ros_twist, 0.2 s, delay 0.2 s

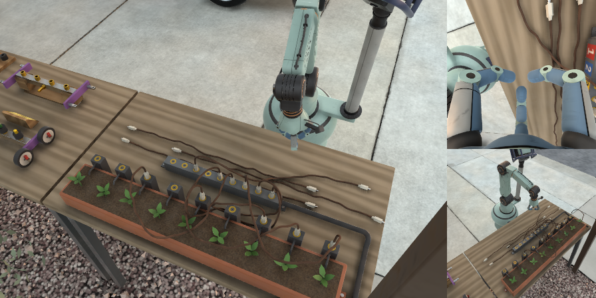R 295 79 992, -15 13 -98, 71 -68 -20, 23, tips 0 -19 132, 17 9 132, -17 10 133. Base. Camera 1103 230 1908, -57 -30 -77, -42 90 -3

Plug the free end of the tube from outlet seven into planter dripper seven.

twist: {linear: {x: -0.009, y: 0.250, z: -0.042}, angular: {x: 0.38, y: 0.21, z: -0.86}}
gripper: {position: 0.023}
thumb: {thumb_x: 0.000, thumb_y: 0.000, thumb_z: 0.000}
index: {index_x: 0.000, index_y: 0.000, index_z: 0.000}
middle: {middle_x: 0.000, middle_y: 0.000, middle_z: 0.000}
cmd_vel: {linear: {x: 0.000, y: 0.000}, angular: {z: 0.00}}
